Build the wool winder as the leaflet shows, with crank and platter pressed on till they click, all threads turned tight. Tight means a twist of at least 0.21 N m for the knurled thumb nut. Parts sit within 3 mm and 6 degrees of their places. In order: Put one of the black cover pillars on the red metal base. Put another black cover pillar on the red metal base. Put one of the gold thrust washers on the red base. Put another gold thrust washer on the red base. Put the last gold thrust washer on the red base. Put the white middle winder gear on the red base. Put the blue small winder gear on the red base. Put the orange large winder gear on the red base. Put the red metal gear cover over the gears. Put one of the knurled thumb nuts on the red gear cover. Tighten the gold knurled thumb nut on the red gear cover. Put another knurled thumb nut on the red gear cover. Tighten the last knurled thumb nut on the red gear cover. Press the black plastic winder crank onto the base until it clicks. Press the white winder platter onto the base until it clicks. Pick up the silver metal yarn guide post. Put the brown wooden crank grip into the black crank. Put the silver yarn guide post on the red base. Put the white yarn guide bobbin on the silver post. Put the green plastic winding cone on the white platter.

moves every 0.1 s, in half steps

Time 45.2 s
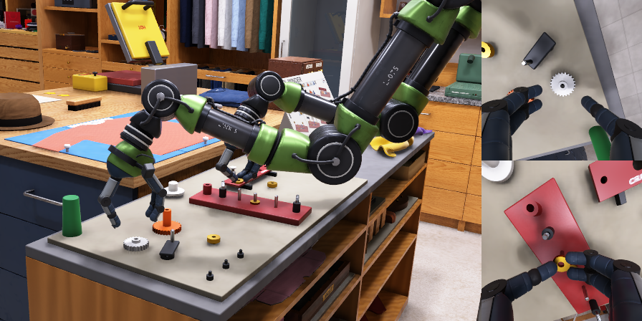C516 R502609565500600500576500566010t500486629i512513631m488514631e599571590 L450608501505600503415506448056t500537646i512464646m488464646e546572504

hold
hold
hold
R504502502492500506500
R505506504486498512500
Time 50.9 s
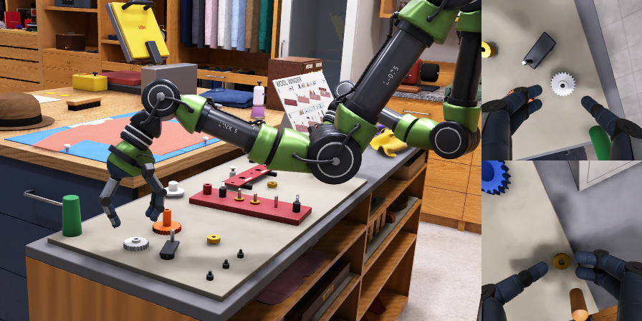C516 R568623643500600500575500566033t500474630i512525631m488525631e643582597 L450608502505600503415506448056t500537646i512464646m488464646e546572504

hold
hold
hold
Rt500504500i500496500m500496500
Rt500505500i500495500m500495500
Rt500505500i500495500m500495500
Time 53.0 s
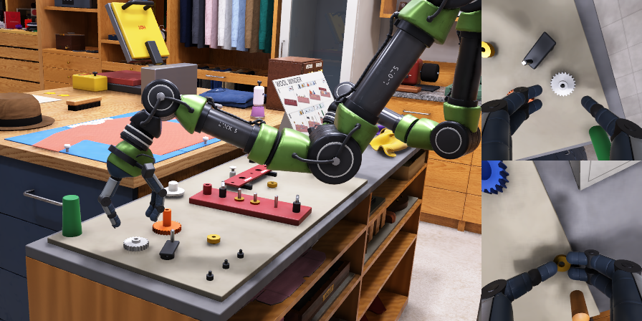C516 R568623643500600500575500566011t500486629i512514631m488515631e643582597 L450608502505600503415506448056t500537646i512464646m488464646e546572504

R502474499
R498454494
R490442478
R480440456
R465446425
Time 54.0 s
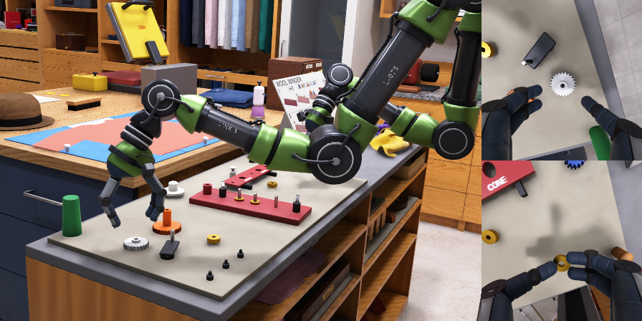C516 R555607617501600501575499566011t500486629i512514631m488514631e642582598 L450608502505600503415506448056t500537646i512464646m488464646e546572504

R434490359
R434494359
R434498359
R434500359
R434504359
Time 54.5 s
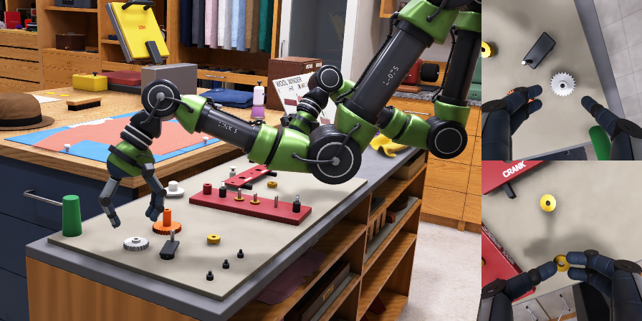C516 R541606588501600501575499566011t500486629i512514631m488514631e634582598 L450608502505600503415506448056t500537646i512464646m488464646e546572504

R434506359
R435508361
R437510369
R449512390
R461514416
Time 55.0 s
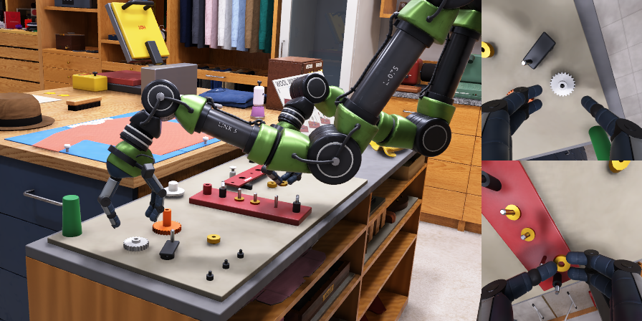C516 R527608560501600500575499566011t500486629i512514631m488514631e620579592 L449608501505600503415506448056t500537646i512464646m488464646e546572504

R476512449
R489506476
hold
hold
hold
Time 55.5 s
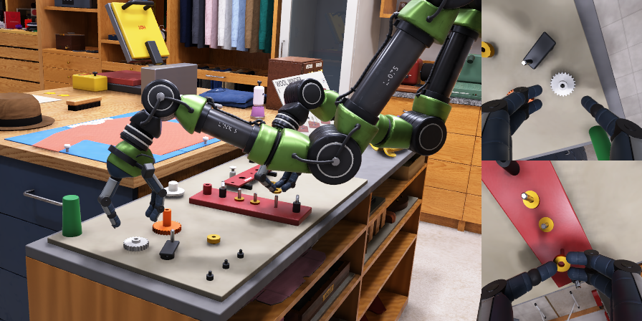C516 R524610554500600500575500566011t500486629i512514631m488514631e617578590 L450608502505600503415506448056t500537646i512464646m488464646e546572504

hold
R504502502496500508500
R505504504492500513500
R505508504492500513500
R504508502
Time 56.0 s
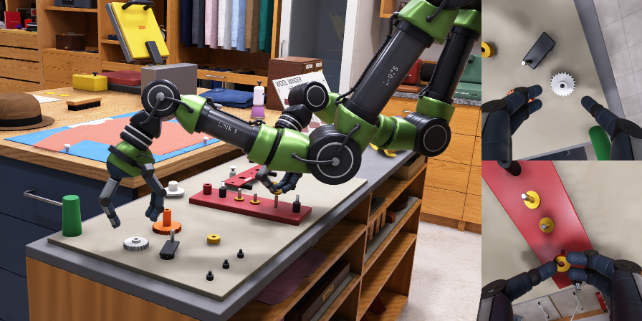C516 R524611554495600496575507566011t500486629i512514631m488514631e620579591 L450608502505600503415506448056t500537646i512464646m488464646e546572504

R503508501
R503510501
R501512502
R501514502
R503518501
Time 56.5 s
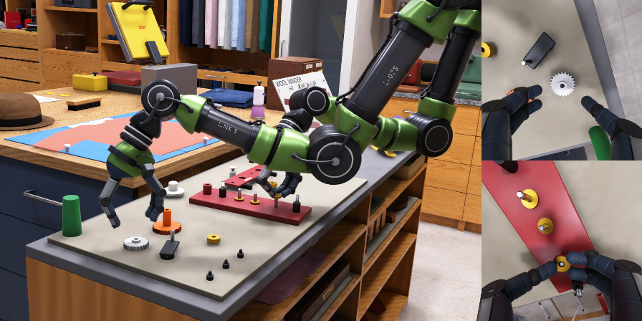C516 R524613554494600496575507566011t500486628i512514631m488514631e621579591 L450608501505600503415506448056t500537646i512464646m488464646e546572504

R503522501
R503524501
R503526501i500498500m500498500
R503522501t500501500i500499500m500499500
R503518501t500499500i500501500m500501500
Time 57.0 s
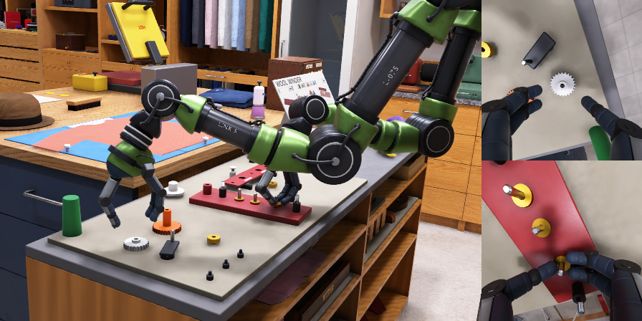C516 R524618554494600496575507566011t500486629i512514631m488515631e622580592 L450608502505600503415506448056t500537646i512464646m488464646e546572504

Rt500497500i500502499m500502499
R503504501t500496500i500504500m500504500
Rt500494501i500506500m500505500
hold
Rm500503500
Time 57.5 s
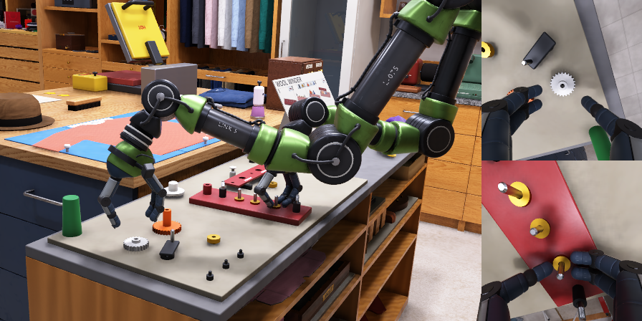C516 R524619554494600496575507566023t500479629i512520631m488520631e623580592 L450608502505600503415506448056t500537646i512464646m488464646e546572504

hold
R503486501t500499500 L503504501498500501500
R503462501 L504516499
R502426503500502500500 L504528499498500504500
R504392507502506499500 L506534498498500504500
R512372514502508499500 L506530498498500504500
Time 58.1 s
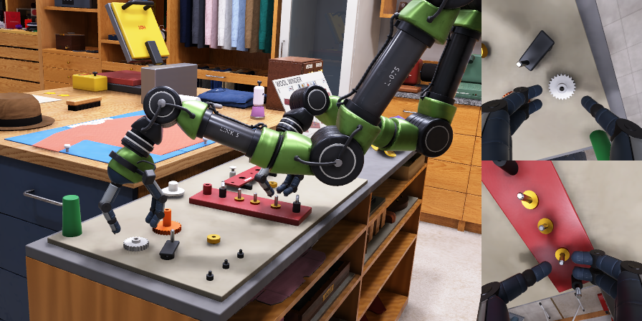C516 R524610555494600496575507565025t500478629i512521631m488521631e621579591 L450612501504600502415504448056t500537646i512464646m488464646e548573504

R522370526502508499500
R533390543501508497500
R543420558502510496500
R555452576502514496500
R568478596502518496500 L503498501
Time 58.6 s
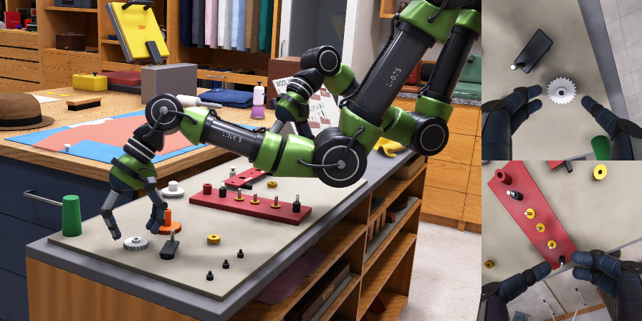C516 R530589563495600497580506560025t500478629i512521631m488521631e620579592 L450614501503600502414503448056t500537646i512464646m488464646e549573504

R581492612502524496500
R588498622502528496500
R593500626503532493500
R594500627503534493500
R593500630503538493500
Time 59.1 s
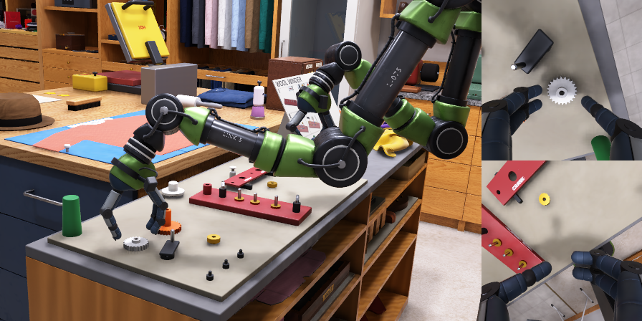C516 R547588588497600499590503543025t500478629i512521631m488521631e636582597 L450614501503600502414503448056t500537646i512464646m488464646e549573504

R593500630503542493500
R593500630503546493500
R595500629503548493500
R595500629501552494500
R593500630501556494500
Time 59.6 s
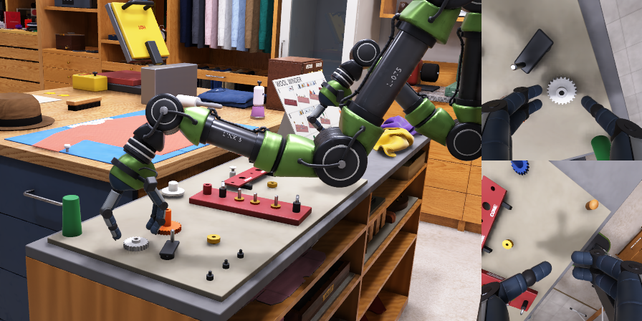C516 R566588615501600499599499512025t500478629i512521631m488521631e651582595 L450614501503600502414503448056t500537646i512464646m488464646e549573504

R594500632501558494500
R594500632501560494500
R593500630501560494500
R591500627501560494500
R583500615502554496500
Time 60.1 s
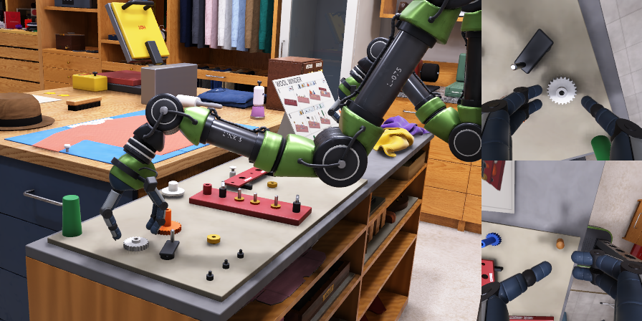C516 R585588641503600497596496471025t500478629i512521631m488521631e652581590 L450614501503600502414503448056t500537646i512464646m488464646e549573504

R570502595502540496500
R551502570502526496500
R529500541
hold
hold
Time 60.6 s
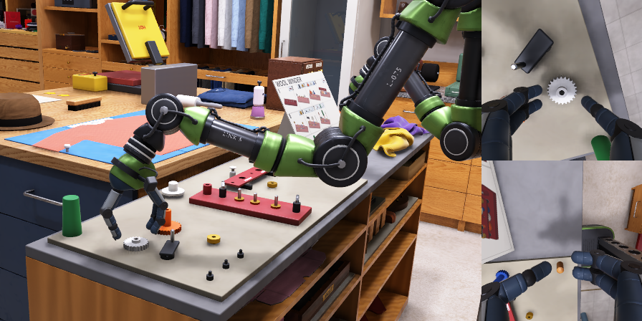C516 R594588655505600497588495453025t500478629i512521631m488521631e648582591 L450614501502600501414503448056t500537646i512464646m488464646e549573504

hold
hold
L503504498
L502510496498500501500
L502516496
L502520496
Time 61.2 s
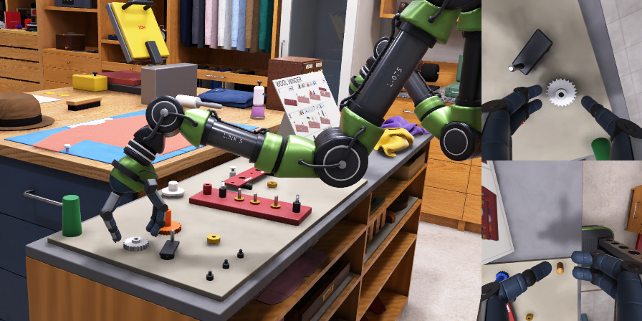C516 R595588655505600497588494453025t500478629i512521631m488521631e648582591 L450616501502600501414502448056t500537646i512464646m488464646e549574504

L503522498
L503520498
L502516499
L502510499
hold
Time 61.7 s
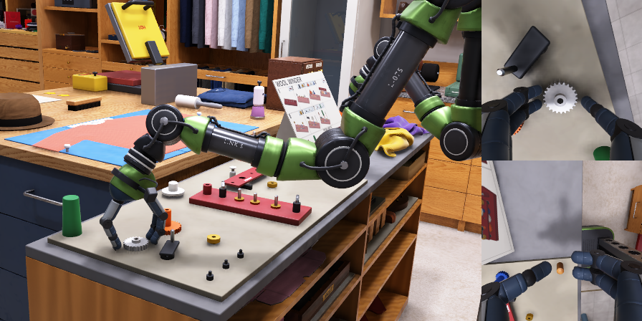C516 R595588655505600498588494453025t500478629i512521631m488521631e648582591 L450619500502600501414502448056t500537646i512464646m488464646e550574504

L503504501
Lt500501500
Lt500496500i500504500m500504500
Lt500495500i500505500m500505500
hold
Lt500495500i500505500m500505500
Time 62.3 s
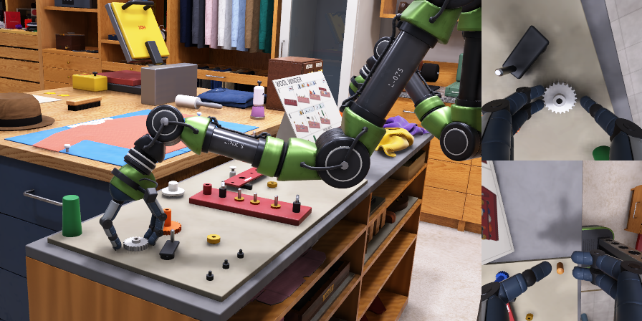C516 R595588655505600497588494453025t500478629i512521631m488521631e648582591 L450619500501600500414501448051t500536645i512468647m488468646e550574504

Lt500495500i500505500m500505500
L506504501502500499500i500505500m500505500
Lt500499500i500505500m500505500
Lt500501500i500505500m500505500
Lt500500499i500505500m500505500
